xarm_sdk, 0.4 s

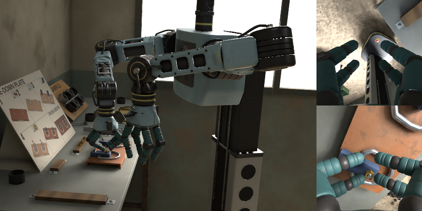R 370 -64 33, 0 0 -100, -99 -15 0, 12, tips 19 -14 109, 19 14 109, -19 14 109, -19 -14 109. L 341 337 170, -1 1 -100, 47 -88 -1, 33, tips 19 25 131, 19 -25 131, -19 -25 131, -19 25 131. Base. Camera 591 1291 546, -28 -93 -24, -96 28 4
right.set_servo_cartesian([370.1, -63.5, 32.7, 179.9, 0.0, -81.2])
right.set_gripper_position(94)
right.move_thumb(18.6, -14.3, 109.0)
right.move_index(18.6, 14.2, 109.0)
right.move_middle(-18.6, 14.4, 109.1)
right.move_ring(-18.6, -14.0, 109.0)
left.set_servo_cartesian([340.7, 336.8, 170.3, -179.4, 0.0, 28.1])
left.set_gripper_position(252)
left.move_thumb(18.8, 24.8, 131.1)
left.move_index(18.6, -24.5, 131.4)
left.move_middle(-18.6, -24.9, 130.9)
left.move_ring(-18.6, 24.5, 131.2)
base.move(0.0, 0.0, 0.0)

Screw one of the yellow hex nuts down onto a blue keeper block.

right.set_servo_cartesian([369.7, -63.8, 33.0, 180.3, 0.1, -82.2])
right.set_gripper_position(50)
right.move_thumb(18.6, -9.3, 108.9)
right.move_index(18.6, 9.2, 109.0)
right.move_middle(-18.6, 9.4, 109.1)
right.move_ring(-18.6, -9.0, 109.0)
left.set_servo_cartesian([340.6, 336.8, 170.4, -179.4, 0.0, 28.1])
left.set_gripper_position(253)
left.move_thumb(18.8, 24.4, 131.1)
left.move_index(18.6, -24.6, 131.3)
left.move_middle(-18.6, -25.6, 130.8)
left.move_ring(-18.6, 24.7, 130.7)
base.move(0.1, 0.2, 0.0)
